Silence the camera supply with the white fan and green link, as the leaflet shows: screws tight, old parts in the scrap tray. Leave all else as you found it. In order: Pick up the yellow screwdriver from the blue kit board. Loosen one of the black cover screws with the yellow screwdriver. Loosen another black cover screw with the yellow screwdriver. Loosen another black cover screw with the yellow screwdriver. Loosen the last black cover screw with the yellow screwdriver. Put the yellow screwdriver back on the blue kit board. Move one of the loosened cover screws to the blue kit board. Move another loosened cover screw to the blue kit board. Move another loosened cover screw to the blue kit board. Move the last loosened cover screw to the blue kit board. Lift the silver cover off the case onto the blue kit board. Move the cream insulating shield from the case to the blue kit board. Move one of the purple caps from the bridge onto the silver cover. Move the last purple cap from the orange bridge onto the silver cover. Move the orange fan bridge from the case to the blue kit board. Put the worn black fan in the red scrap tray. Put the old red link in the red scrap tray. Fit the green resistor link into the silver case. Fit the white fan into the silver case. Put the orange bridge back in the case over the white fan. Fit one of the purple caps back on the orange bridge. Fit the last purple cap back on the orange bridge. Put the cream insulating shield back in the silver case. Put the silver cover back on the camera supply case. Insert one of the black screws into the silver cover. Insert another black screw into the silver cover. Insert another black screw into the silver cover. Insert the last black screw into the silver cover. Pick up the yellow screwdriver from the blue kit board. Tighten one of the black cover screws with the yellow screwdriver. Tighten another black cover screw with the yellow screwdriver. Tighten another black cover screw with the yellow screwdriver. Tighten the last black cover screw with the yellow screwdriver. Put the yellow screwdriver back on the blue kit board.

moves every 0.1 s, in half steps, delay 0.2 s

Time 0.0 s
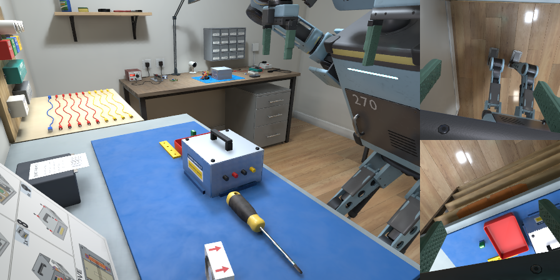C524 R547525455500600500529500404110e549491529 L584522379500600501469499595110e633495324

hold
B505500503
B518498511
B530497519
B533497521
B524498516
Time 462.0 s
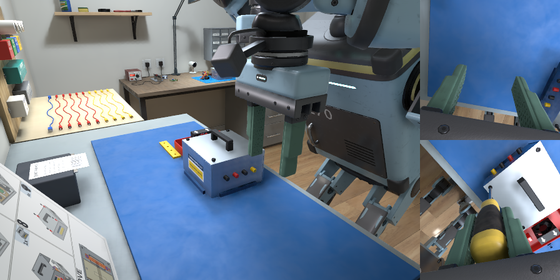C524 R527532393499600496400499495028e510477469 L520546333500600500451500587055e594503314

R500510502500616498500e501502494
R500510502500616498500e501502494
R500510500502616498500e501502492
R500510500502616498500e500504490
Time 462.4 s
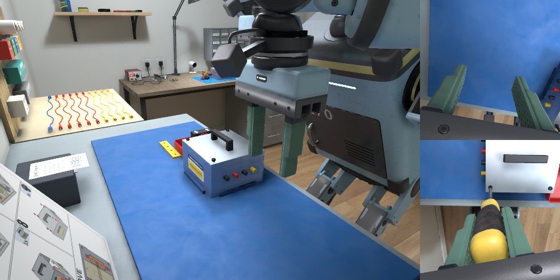C524 R527532393497600497432500574028e514474469 L520546333500600500451500587055e594503314

R500510500502618500500e499504492
R502510502500616500500e499504494
R500510502500582500500e499504496
R500510500502534498500
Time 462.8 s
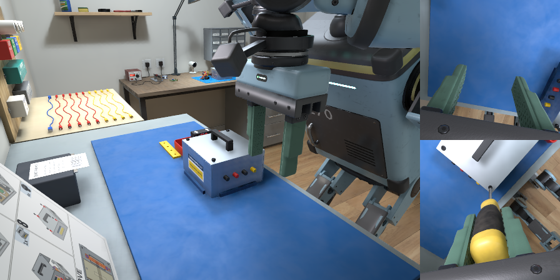C524 R527532393496600500525501597028e514474468 L520546333500600500451500587055e594503314

hold
hold
R500500502500500500500
R500492502500492500500e490508500
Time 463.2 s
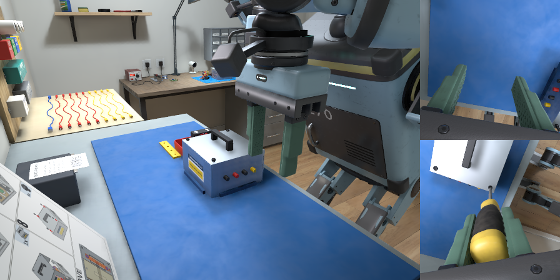C524 R527532393497600501548501588028e515474468 L520546333500600500451500587055e594503314

R500490500500452500500
R500494498500406500500
R500498498500386500500
R500498500500384500500
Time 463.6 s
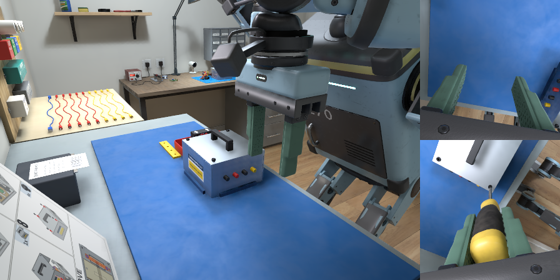C524 R527530393497600500524501597028e512476468 L520546333500600500451500587055e594503314

R500500500500384500500
R500500498500384500500e475532492
R500500498500384500500
R500500500500384500500
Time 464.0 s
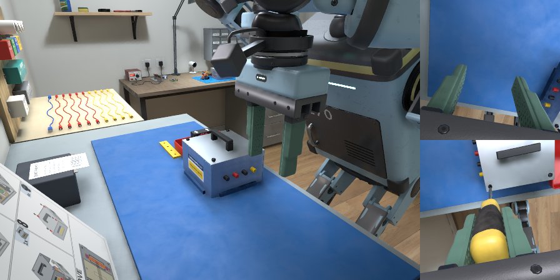C524 R527530393497600498440500580028e505484466 L520546333500600500451500587055e594503314

R500500500500382500500
R502500500500382500500e486532487
R502500500500384500500
R502498500500384500500
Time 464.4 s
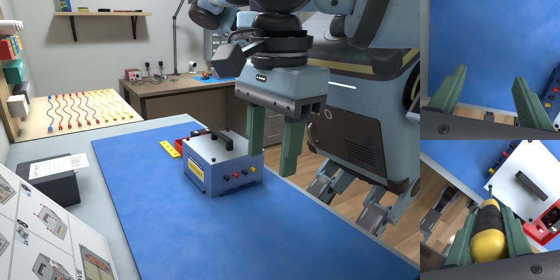C524 R527530393499600496400499503028e500492464 L520546333500600500451500587055e594503314

R500500500500382500500
R500500500500382500500e492528485
R500500500500384500500
R500500500500384500500
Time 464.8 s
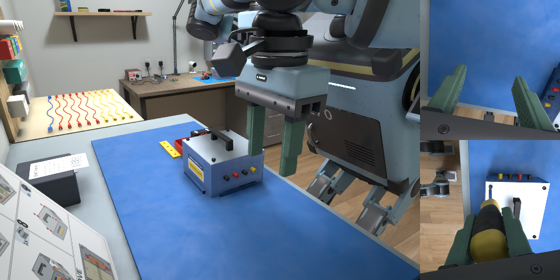C524 R527530393502600497435499424028e497500461 L520546333500600500451500587055e594503314

R500500500500382500500
R500500502500382502500
R500500502500384502500e500518486
R500500500500384500500
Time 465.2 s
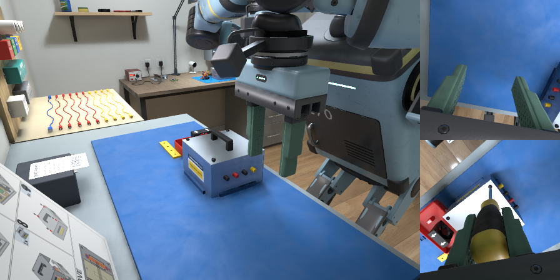C524 R527530393503600500519499402028e496506457 L520546333500600500451500587055e594503314

R502500500500384500500e502514486
R500500500500392500500e503502492
R500498502502432500500
R500500502500476500500
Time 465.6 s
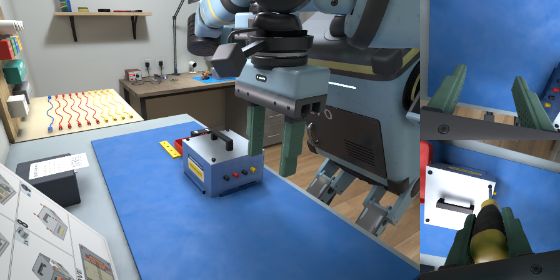C524 R527530393501600502588500452028e496510454 L520546333500600500451500587055e594503314

hold
R500500500500500500500
hold
R500508498e499496504
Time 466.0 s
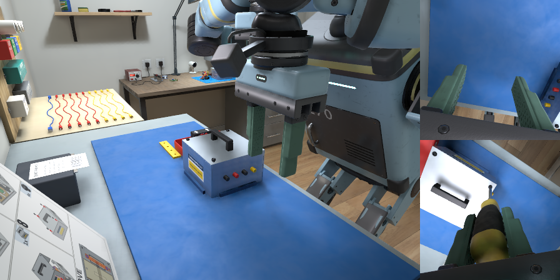C524 R527530393501600502595500470028e496510454 L520546333500600500451500587055e594503314

R500518498500504500500e496496510
R500514500500544500500e496492513
R500508500500590500500e498486514
R500508500500612500500e500480514
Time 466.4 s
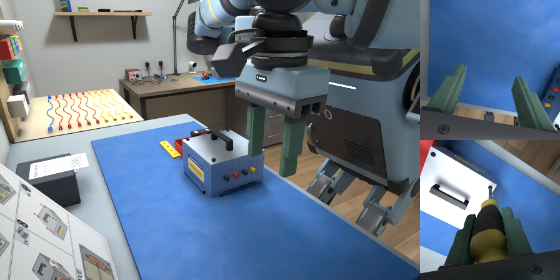C524 R527532393501600502594500465028e496509455 L520546333500600500451500587055e594503314

R500508498500618500500e499480518
R500508498500620500500e501478516
R500508500500620500500e503474517
R500508500500618500500
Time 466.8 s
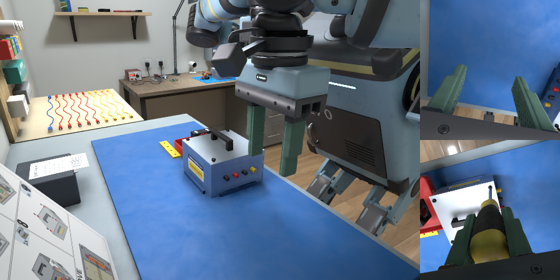C524 R527532393502600500537499407028e496505458 L520546333500600500451500587055e594503314

R498508500502618498500
R498508498502618498500
R500508500502618500500e511466518
R500508500502618500500
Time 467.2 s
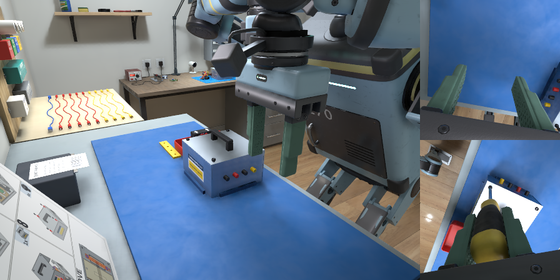C524 R527532393502600498450499413028e497499462 L520546333500600500451500587055e594503314

R500508500500618500500
R500508500502618500500
R500508500502620498500e521464510
R500508500500620498500e525462510
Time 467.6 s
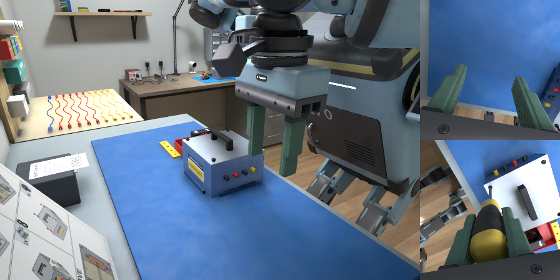C524 R527532393499600496401499484028e500492465 L520546333500600500451500587055e594503314

R500508502500618500500e525464508
R500508500502618500500e528466505
R500508500502618498500e530466501
R500508500502618500500e534466502
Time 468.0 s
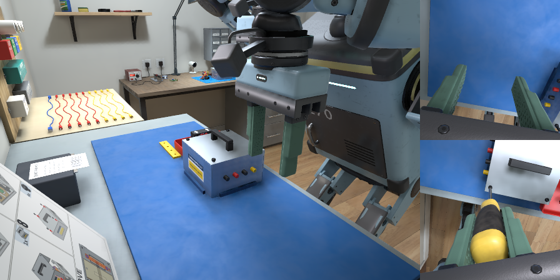C524 R527532393497600497426500567028e505483467 L520546333500600500451500587055e594503314

R502508502500618500500e536466502
R502508502500620500500e527476498
R500508500502614500500e513492494
R500500500502574498500e503500494
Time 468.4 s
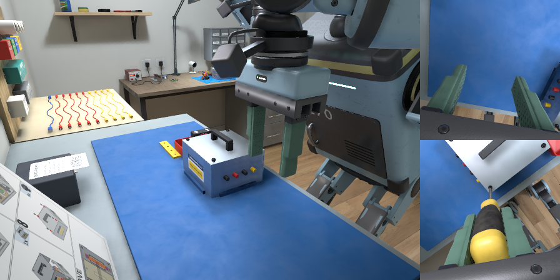C524 R527532393496600499506501600028e513475468 L520546333500600500451500587055e594503314

R500492500500522498500
R500490500500460500500
R500494500500410500500
R500498500500388500500
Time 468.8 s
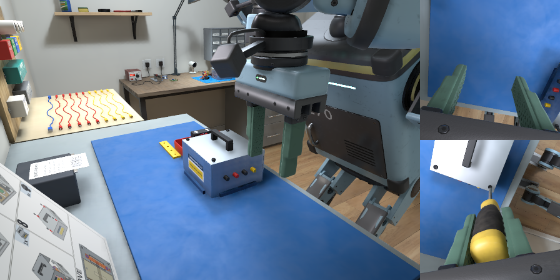C524 R527531393497600501543501590028e514474468 L520546333500600500451500587055e594503314

R500500500500384500500
R500500498500384500500
R500498498500384500500
R500500500500384500500e477532494
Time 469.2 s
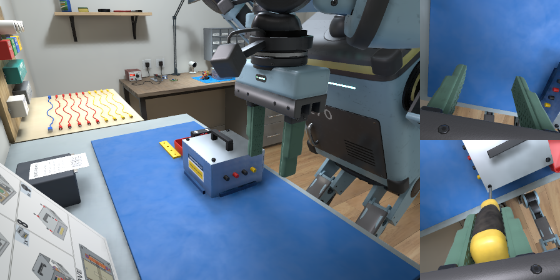C524 R527531393497600499461500592028e507481467 L520546333500600500451500587055e594503314

R500500500500384500500
R500500500500382500500
R500500500500382500500
R502500500500384500500
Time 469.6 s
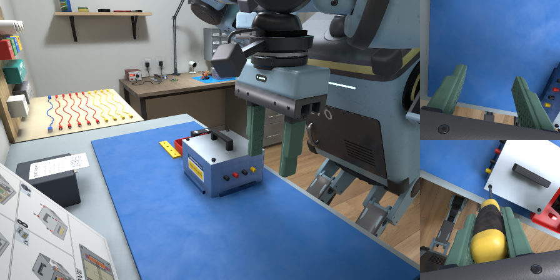C524 R527530393498600497404499528028e502489465 L520546333500600500451500587055e594503314

R502500500500384500500e488530486
R500500500500382500500
R502500500502382500500
R500500500502384500500
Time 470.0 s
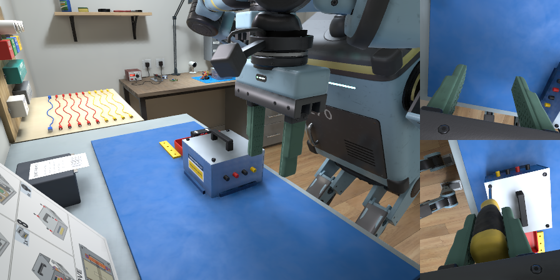C524 R527530393501600497418499442028e498497463 L520546333500600500451500587055e594503314

R500500500500384500500e496524485
R500500500500382500500
R500500502500382500500
R500500502500384500500
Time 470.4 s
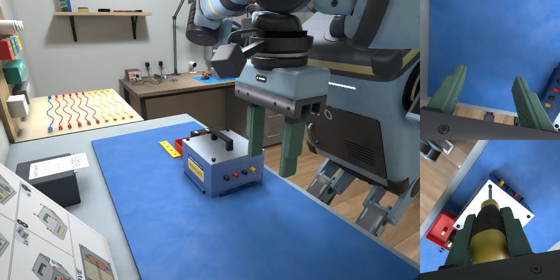C524 R527531393502600499494499400028e496503459 L520546333500600500451500587055e594503314

R500500500500384500500
R500500500500384500500e502514486
R500500500500390500500e503502492
R500498500500426500500
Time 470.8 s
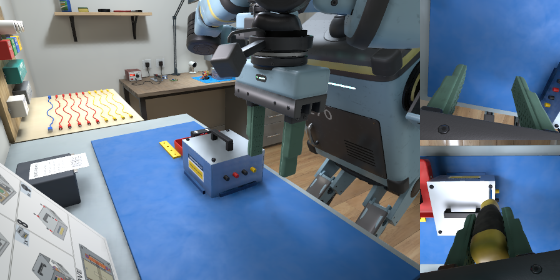C524 R527531393502600501574500433028e496509455 L520546333500600500451500587055e594503314

hold
R500500500500496500500
hold
hold
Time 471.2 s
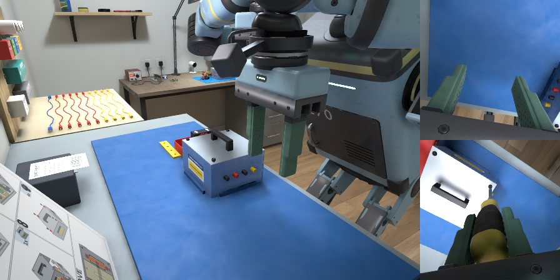C524 R527530393501600502596500470028e496510454 L520546333500600500451500587055e594503314

R500508500500500500500
R500518502500502500500e494500509
R500514502500540500500e495488515
R500508500500586500500e500480512
R500508498502612500500e500482514
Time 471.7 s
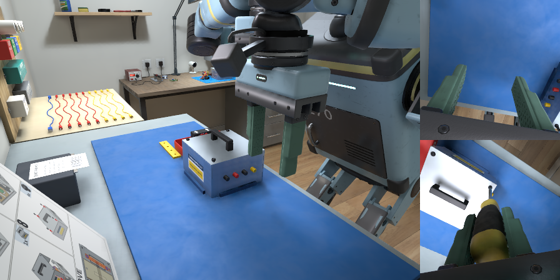C524 R527532393501600502594500466028e496510455 L520546333500600500451500587055e594503314

R500508498502618500500e502478514
R500508500502618500500e501476518
R500508500500618500500e501476518
R500508500500618500500e503476517
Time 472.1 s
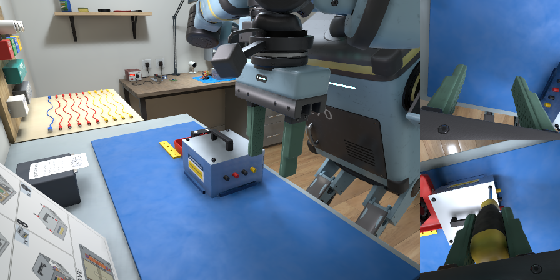C524 R527532393502600500539499408028e496505458 L520546333500600500451500587055e594503314

R500508500502620498500e506474515
R498508500502620498500e508472515
R500508500502618500500e510470514
R500508500502618500500e512470514
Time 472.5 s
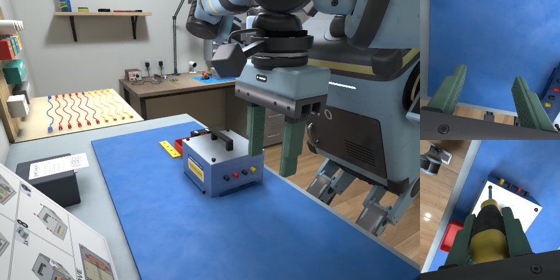C524 R527532393502600497452499412028e497499462 L520546333500600500451500587055e594503314

R500508500502618500500e516466513
R500508500502618498500e518466511
R500508500502620498500
R500508500502620498500
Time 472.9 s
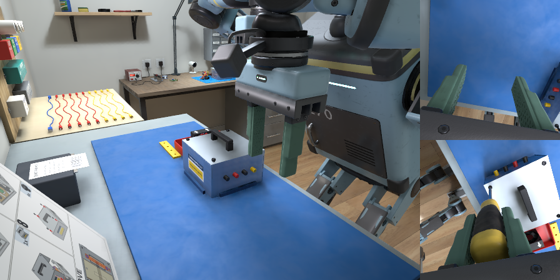C524 R527532393499600496402499482028e500492465 L520546333500600500451500587055e594503314

R500508502500618500500
R500508502500618500500e527464507
R500508500502618498500e532462503
R500508500502618498500e535464500
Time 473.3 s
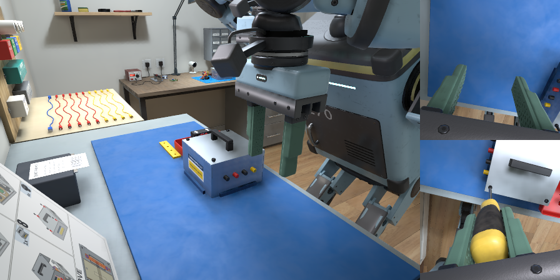C524 R527532393497600497425500566028e505484467 L520546333500600500451500587055e594503314

R502508500502618500500e536466500
R502508502502620500500e531474499
R500508502500616500500e515488496
R500500502500578500500e505498497
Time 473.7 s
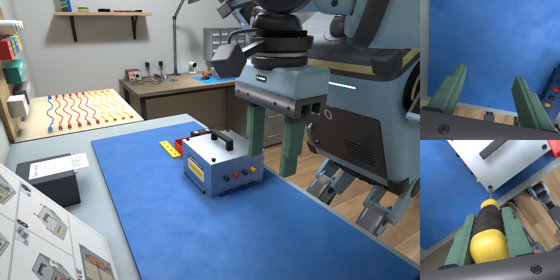C524 R527532393496600499504501600028e512476468 L520546333500600500451500587055e594503314

R500492500502528498500
R500490500502468500500
R500492498500414500500
R500498500500388500500
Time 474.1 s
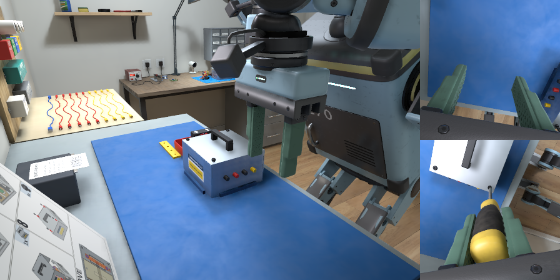C524 R527531393497600501544500590028e514474468 L520546333500600500451500587055e594503314

R498500500500384500500
R500500498500384498500
R500498498500384498500
R500500500500384500500e476532496
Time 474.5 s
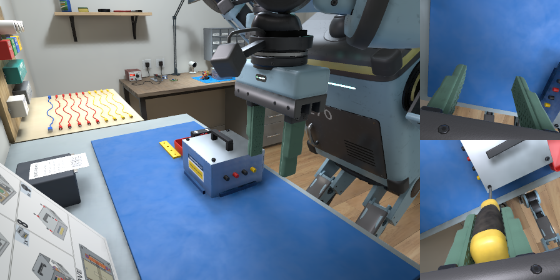C524 R527531393497600499463500593028e508481467 L520546333500600500451500587055e594503314

R500500500500382500500
R502500500500382500500
R502500500500384500500
R500500500500384500500e484532489
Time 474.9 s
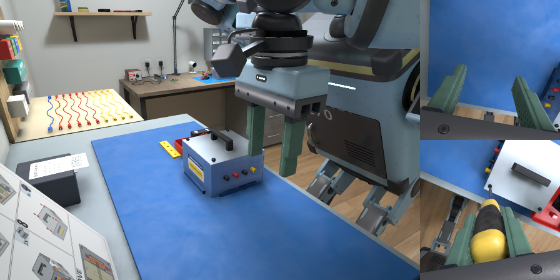C524 R527531393498600497404499529028e502489465 L520546333500600500451500587055e594503314

R500500500500384500500
R502500500500382498500
R502500500500382498500
R500500500500384500500e494526485
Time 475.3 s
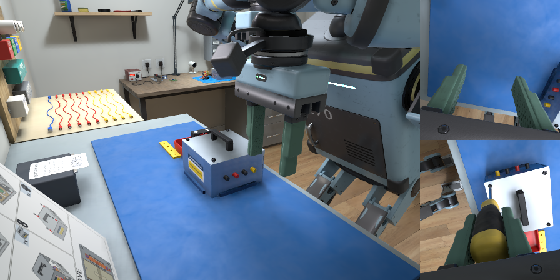C524 R527531393501600497417499444028e498497463 L520546333500600500451500587055e594503314

R500500500500384502500
R500500500500382500500
R500500500500382500500
R500500502500384500500
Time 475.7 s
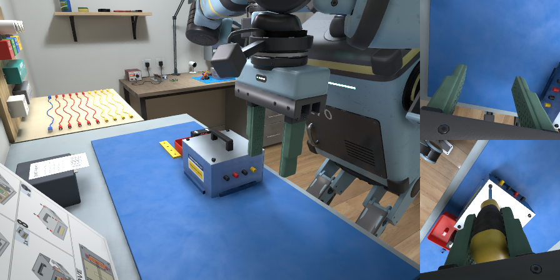C524 R527531393502600499492499400028e496503459 L520546333500600500451500587055e594503314

R500500502500384500500e500518488
R500500500500384500500
R500500500500388500500e501510492
R500500500500422500500
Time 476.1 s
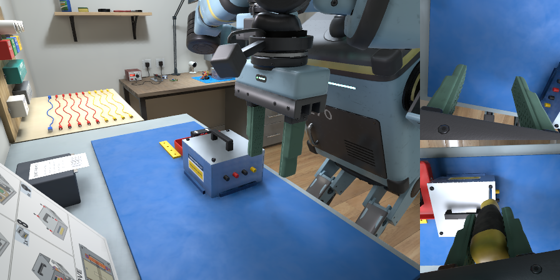C524 R527531393502600501572500431028e496509455 L520546333500600500451500587055e594503314

R500498500500468502500
hold
R500500500500500500500
hold
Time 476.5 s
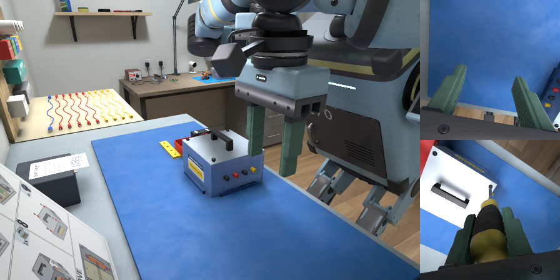C524 R527531393500600502596500471028e496510454 L520546333500600500451500587055e594503314

R500508500e497500506
R502516500e496496510
R502514500500534500500e496492513
R500508500500584500500e498484514
R500508500500610498500e497484516
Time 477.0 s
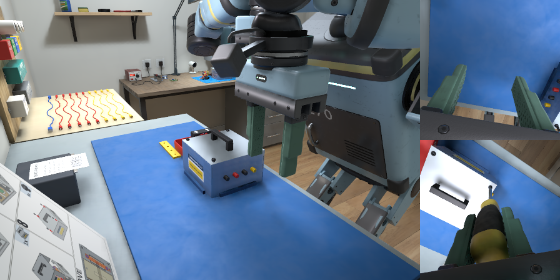C524 R527532393500600502596500470028e496510455 L520546333500600500451500587055e594503314

R500508500502618498500e499482516
R500508498502618500500e501478516
R500508500502618500500e503474517
R500508500502620500500e503476517
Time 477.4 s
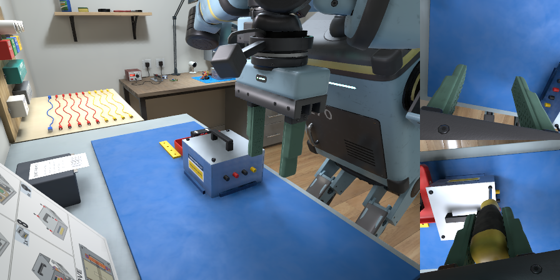C524 R527532393502600500551499414028e496505458 L520546333500600500451500587055e594503314

R500508500502620498500e505474517
R498508500502618498500
R500508500502618500500
R500508500502618500500
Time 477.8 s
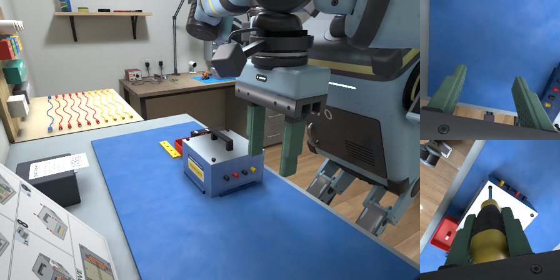C524 R527532393502600498464499407028e497499462 L520546333500600500451500587055e594503314

R500508500502618500500e514468513
R500508502502618498500e518464513
R500508502500618498500e520464512
R500508502502620498500e521466508
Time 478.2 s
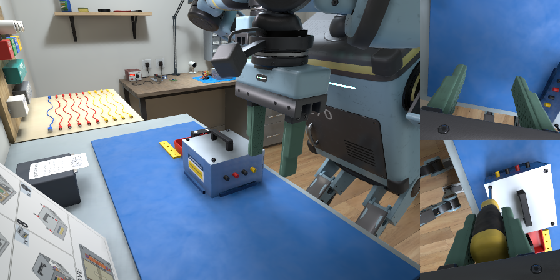C524 R527532393500600496405499469028e500492465 L520546333500600500451500587055e594503314

R500508500502620498500e526464504
R502508500502618498500
R502508502502618500500
R502508502502618500500
